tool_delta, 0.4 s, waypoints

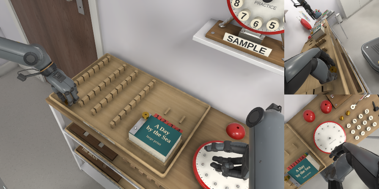R 210 560 269, -78 52 34, 48 85 -21, 45, tips 17 16 123, 26 78 125, 6 78 124, -13 40 66. L -294 704 574, -1 100 1, -90 -1 44, 20, tips 16 -27 124, 25 -64 125, 6 -63 125, -13 -40 67. Base. Camera 727, 2 75 66, 100 -2 0

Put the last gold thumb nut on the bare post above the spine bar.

R500500500500500500501t500500500i500500500m500500500r500500500 L500500480500500500482t502482495i499508497m500507497r500500495 B500500500
